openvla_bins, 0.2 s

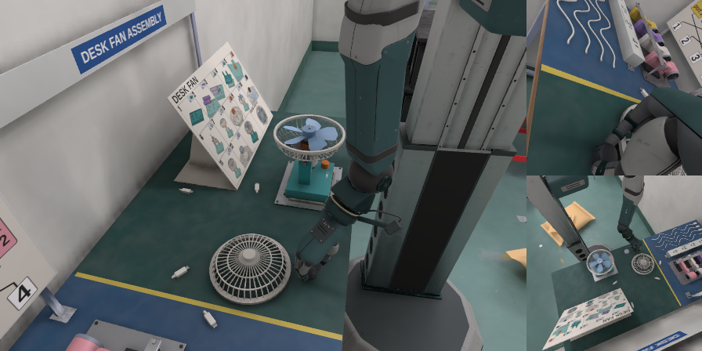R 97 194 676, -4 71 71, -81 39 -43, 11, tips 15 28 124, 16 63 125, 7 44 68. Base. Camera 608, -4 -78 -63

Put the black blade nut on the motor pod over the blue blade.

127 116 119 129 129 130 0 128 128 128 128 128 128 128 128 126 128 128 128
